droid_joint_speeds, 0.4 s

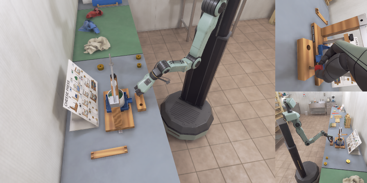R joints 15 6 112 -18 -74 -25, 583 -218 935, -3 -53 -85, 100 -6 0, 5, tips 19 38 148, 21 73 150, 8 52 80, -13 49 71. Torso joints 698. Base. Camera 1307 311 1969, -53 -39 -75, -58 82 -3

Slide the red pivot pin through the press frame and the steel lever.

[0.00, 0.06, 0.12, 0.01, -0.17, -0.06, 1.00, 0.000, 0.000, 0.000, 0.000, 0.000, 0.000, 0.000, 0.001, -0.006, 0.000, 0.002, -0.006, 0.000, 0.000, 0.000, 0.000]
